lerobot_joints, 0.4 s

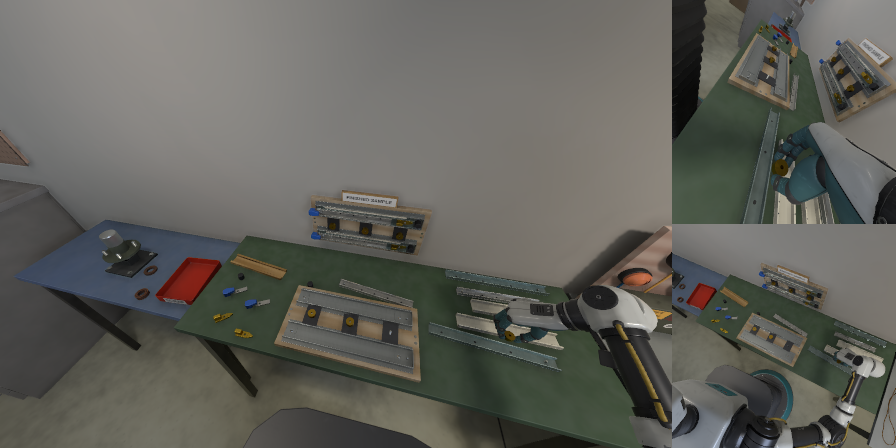R joints 15 45 92 79 -90 -63, 432 -382 89, 0 0 -100, 35 94 0, 16, tips 15 30 124, 25 61 125, 6 59 125, -10 43 56, -22 42 51. Torso joints 445. Base. Camera 77 10 698, 75 16 -64, 20 -98 -1
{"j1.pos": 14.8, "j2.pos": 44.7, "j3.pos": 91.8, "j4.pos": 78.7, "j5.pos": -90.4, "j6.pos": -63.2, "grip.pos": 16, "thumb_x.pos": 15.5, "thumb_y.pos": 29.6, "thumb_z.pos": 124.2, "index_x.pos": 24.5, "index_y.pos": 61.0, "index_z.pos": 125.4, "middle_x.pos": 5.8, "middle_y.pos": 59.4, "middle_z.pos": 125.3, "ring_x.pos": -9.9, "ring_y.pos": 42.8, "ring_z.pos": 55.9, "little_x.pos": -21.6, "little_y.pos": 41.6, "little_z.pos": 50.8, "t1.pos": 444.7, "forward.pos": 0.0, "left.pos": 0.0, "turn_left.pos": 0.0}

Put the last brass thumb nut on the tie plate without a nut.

{"j1.pos": 15.0, "j2.pos": 44.8, "j3.pos": 91.2, "j4.pos": 78.9, "j5.pos": -90.4, "j6.pos": -63.6, "grip.pos": 1, "thumb_x.pos": 18.0, "thumb_y.pos": 51.5, "thumb_z.pos": 117.1, "index_x.pos": 22.2, "index_y.pos": 49.4, "index_z.pos": 121.5, "middle_x.pos": 5.5, "middle_y.pos": 49.6, "middle_z.pos": 121.1, "ring_x.pos": -10.0, "ring_y.pos": 43.1, "ring_z.pos": 55.8, "little_x.pos": -21.2, "little_y.pos": 41.6, "little_z.pos": 50.7, "t1.pos": 444.7, "forward.pos": -59.3, "left.pos": 78.9, "turn_left.pos": 10.1}
